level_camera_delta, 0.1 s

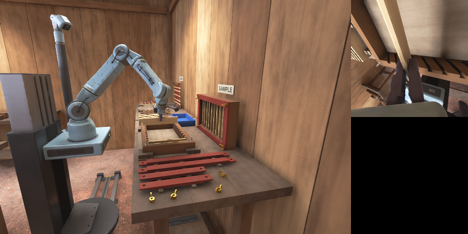R -92 248 994, -9 90 43, 19 44 -88, 6. Base. Camera 391, 0 23 97, 100 0 0

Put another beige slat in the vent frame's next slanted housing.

R516502450508500502494
